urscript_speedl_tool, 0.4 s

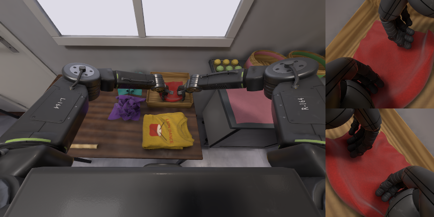R 119 569 443, -1 99 -14, -31 13 94, 44, tips 12 11 104, 17 68 105, 4 67 105, -10 68 102, -23 70 91. L 13 571 447, -1 99 -14, -34 -13 -93, 44, tips 13 -11 104, 18 -68 105, 3 -67 106, -10 -68 102, -23 -70 92. Base. Head 0 58. Camera 1363, 0 85 53, 100 0 0

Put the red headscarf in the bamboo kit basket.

speedl(in_tool([0.001, -0.006, -0.047, -0.03, -0.01, 0.00]), a=5) # right
rq_move(116) # right
set_thumb([0.000, 0.000, 0.000]) # right
set_index([0.000, 0.000, 0.000]) # right
set_middle([0.000, 0.000, 0.000]) # right
set_ring([0.000, 0.000, 0.000]) # right
set_little([0.000, 0.000, 0.000]) # right
speedl(in_tool([0.003, 0.008, -0.069, 0.01, -0.03, 0.00]), a=5) # left
rq_move(115) # left
set_thumb([0.000, 0.000, 0.000]) # left
set_index([0.000, 0.000, 0.000]) # left
set_middle([0.000, 0.000, 0.000]) # left
set_ring([0.000, 0.000, 0.000]) # left
set_little([0.000, 0.000, 0.000]) # left
set_base([0.000, 0.000, 0.000])
set_head([0.00, 0.00])
